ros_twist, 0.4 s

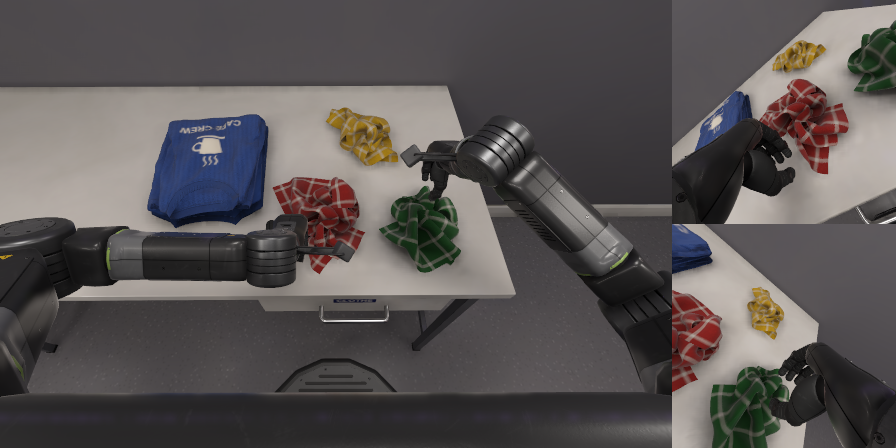R 466 -194 983, 0 0 -100, 100 0 0, 36, tips 15 21 124, 21 72 125, 4 72 125, -13 73 122, -28 75 109. L 364 73 893, 3 -1 -100, -100 -2 -3, 13, tips 14 -33 124, 21 -61 125, 4 -60 125, -12 -61 121, -28 -63 109. Base. Head 0 57. Camera 61 -1 1470, 54 0 -84, 0 -100 0

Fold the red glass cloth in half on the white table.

right_twist: {linear: {x: 0.000, y: -0.001, z: 0.000}, angular: {x: 0.00, y: 0.00, z: 0.00}}
right_gripper: {position: 0.036}
right_thumb: {thumb_x: 0.000, thumb_y: 0.000, thumb_z: 0.000}
right_index: {index_x: 0.000, index_y: 0.000, index_z: 0.000}
right_middle: {middle_x: 0.000, middle_y: 0.000, middle_z: 0.000}
right_ring: {ring_x: 0.000, ring_y: 0.000, ring_z: 0.000}
right_little: {little_x: 0.000, little_y: 0.000, little_z: 0.000}
left_twist: {linear: {x: 0.001, y: -0.065, z: -0.043}, angular: {x: 0.01, y: 0.06, z: 0.24}}
left_gripper: {position: 0.026}
left_thumb: {thumb_x: 0.000, thumb_y: 0.010, thumb_z: 0.000}
left_index: {index_x: 0.000, index_y: -0.010, index_z: 0.000}
left_middle: {middle_x: 0.000, middle_y: -0.012, middle_z: 0.000}
left_ring: {ring_x: 0.000, ring_y: -0.013, ring_z: 0.000}
left_little: {little_x: 0.001, little_y: -0.012, little_z: 0.000}
cmd_vel: {linear: {x: 0.000, y: 0.000}, angular: {z: 0.000}}
head: {pan: 0.00, tilt: 0.00}
